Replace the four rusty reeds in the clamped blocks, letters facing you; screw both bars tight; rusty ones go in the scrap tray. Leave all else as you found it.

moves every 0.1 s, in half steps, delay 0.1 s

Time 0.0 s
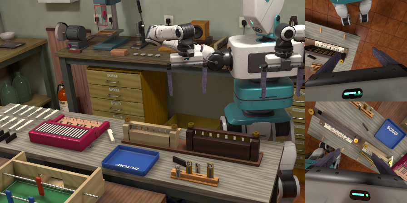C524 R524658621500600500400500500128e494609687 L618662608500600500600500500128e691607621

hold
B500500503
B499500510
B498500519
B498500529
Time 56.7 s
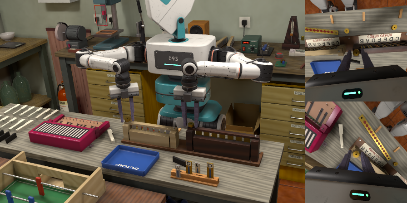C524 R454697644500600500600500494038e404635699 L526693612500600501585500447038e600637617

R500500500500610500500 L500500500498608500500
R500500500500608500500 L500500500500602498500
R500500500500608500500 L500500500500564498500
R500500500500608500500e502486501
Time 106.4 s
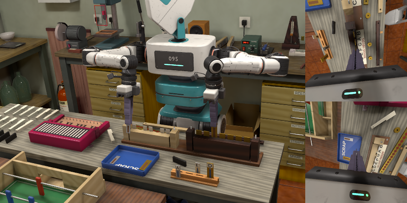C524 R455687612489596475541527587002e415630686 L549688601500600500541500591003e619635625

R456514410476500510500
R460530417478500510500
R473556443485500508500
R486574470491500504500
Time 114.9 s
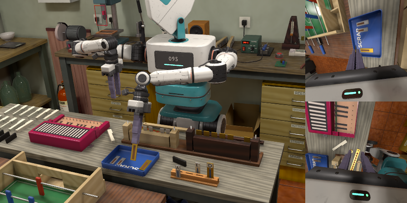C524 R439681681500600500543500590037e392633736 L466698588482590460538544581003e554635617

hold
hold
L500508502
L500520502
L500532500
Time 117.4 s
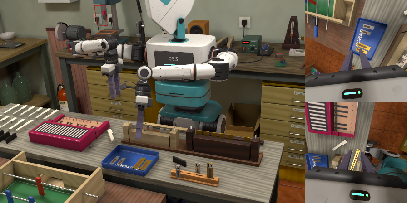C524 R439681681500600500543500590037e392633736 L471691590484593467484530594024e557633617

L548502461521422519500
L551502458523414519500
L553502457523412519500
L553502457520412515500
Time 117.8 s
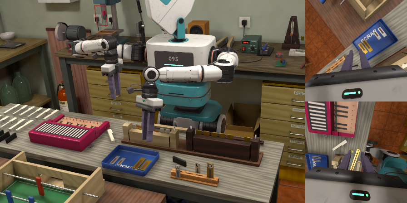C524 R439681681500600500543500590037e392633736 L482691581489596476429509570024e563635615

L553502457520410513500
L553500457519408512500
L553500457519410510500
L551500458518410508500
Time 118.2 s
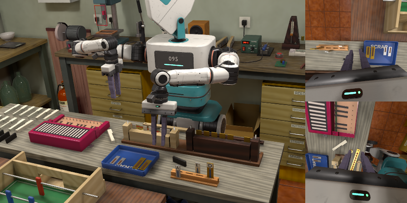C524 R439681681500600500543500590037e392633736 L494691572493599485400494508024e566636614

L551502458516410506500
L544504464513416503500
L538510472512422499500
L526520479512426499500
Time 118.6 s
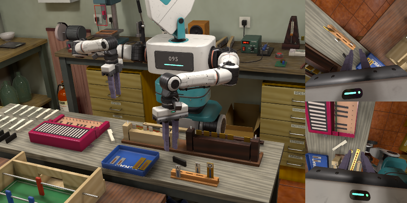C524 R440681681500600500543500590037e392633736 L504691563496600493418493444024e564636615

L519528485510432498500
L511528493508446498500
L504522499503462497500
L500512500501480498500
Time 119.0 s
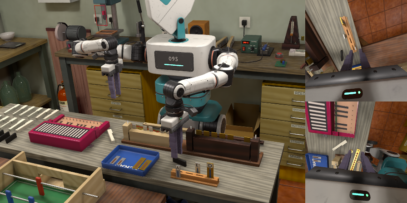C524 R439681681500600500543500590037e392633736 L508697561499600500452500412024e559639616

hold
hold
hold
hold
L500512500500498500500
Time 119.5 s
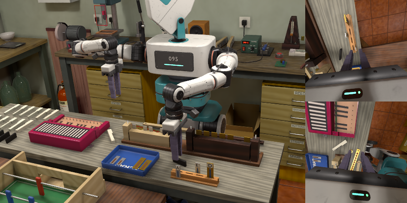C524 R439681681500600500543500590037e392633736 L508698561500600500457500410024e558639616

L500526502500496500500
L502544501500496500500
L500554502500496500500
L500548502500496500500
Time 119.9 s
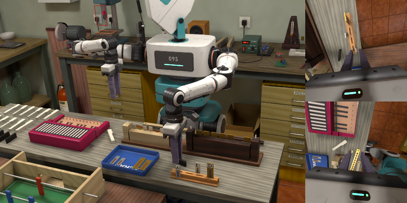C524 R439681681500600500543500590037e392633736 L508705561500600500459500409024e560643615

L500532500
L500516500
hold
hold
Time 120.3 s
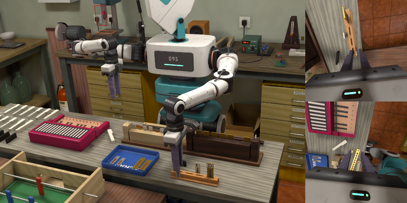C524 R439681681500600500543500590037e392633736 L508711561500600500460500408024e561646615

L500500500500500502476
hold
L500500500500500500500
hold
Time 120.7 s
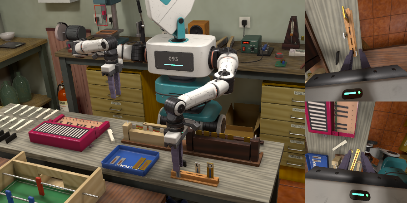C524 R439681681500600500543500590037e392633736 L508711561500600500460500408024e561646615

hold
hold
hold
hold
L500484500
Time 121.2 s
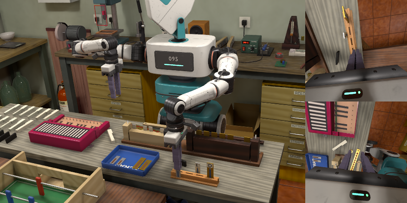C524 R439681681500600500543500590037e392633736 L508711561500600500460500408002e561646615

L500466500
L500450500
L503442503500504500500
L508436516500524500500
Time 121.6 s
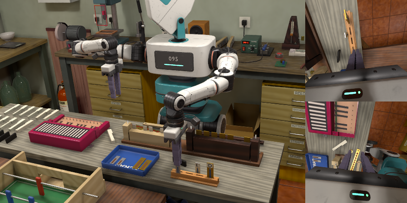C524 R439681681500600500543500590037e392633736 L508703561500600500460500408002e561641615

L514434531500544500500
L520426545500560500500
L522422554500572500500
L515424560501580498500
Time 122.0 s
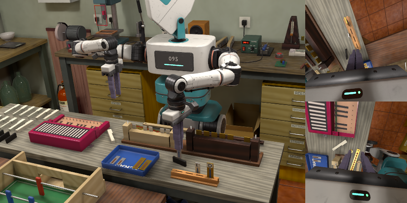C524 R439681681500600500543500590037e392633736 L511687569499600499430499429002e572634614

L502434565501582498500e526460506
L478458574502582500500e512464507
L457482581502580500500e491480504
L445496582501578498500e474488505
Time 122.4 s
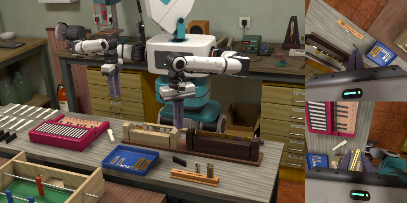C524 R440681681500600500543500590037e392633736 L509675584500600499401500484002e575627615

L438498582502578500500e465480507
L436500580502576500500e461486508
L436500580500576500500e454494508
L438502580500576500500
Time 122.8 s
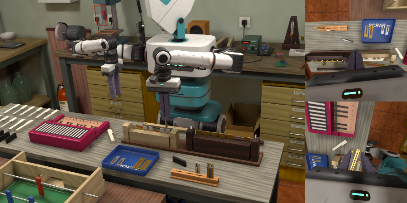C524 R439681681500600500543500590037e392633736 L496675602501600500409501542002e566624617

L438500580502576501500
L438500582502576501500
L438500582500576500500
L438500580500574500500
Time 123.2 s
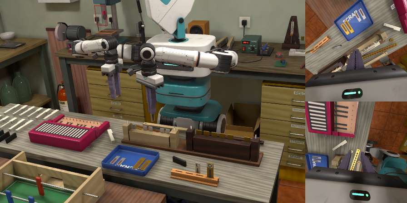C524 R439681681500600500543500590037e392633736 L482675620500600500448500586002e553624620

L441502575500574500500
L450520564500576502500
L463540549500576502500
L480562526500570500500
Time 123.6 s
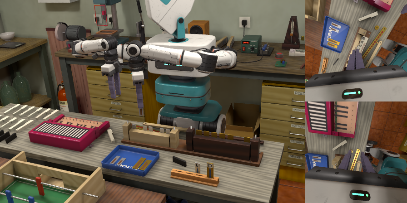C524 R439681681500600500543500590037e392633736 L470678636500600500504500600002e542627624

L492576508500560500500
L498566500502538501500
L502542500500516500500
L500520500500504500500
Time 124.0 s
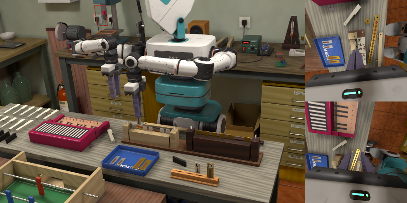C524 R439681681500600500543500590037e392633736 L468692638500600500540500591002e541635623

hold
hold
hold
hold
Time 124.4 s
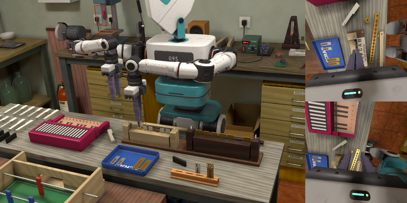C524 R439681681500600500543500590037e392633736 L468694638500600500541500591002e541635623

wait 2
L502504500
L502510501
L500514502
L500512500
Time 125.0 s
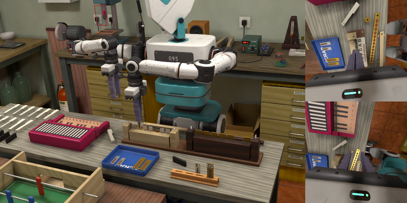C524 R439681681500600500543500590037e392633736 L468696638500600500541500591002e542636623

L500508498
L499504496
L500506498
L500508498
